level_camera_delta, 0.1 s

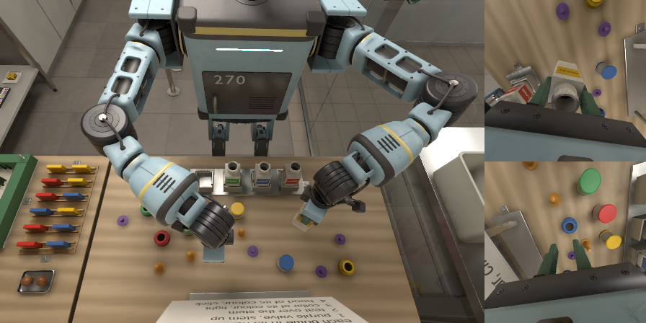R -39 725 139, 0 100 1, -2 -1 100, 30. L 223 704 226, 1 100 0, -54 0 -84, 49. Base. Camera 863, 4 88 48, 100 -4 0

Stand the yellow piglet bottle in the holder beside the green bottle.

R497507482499500500500 L464468516501513500494
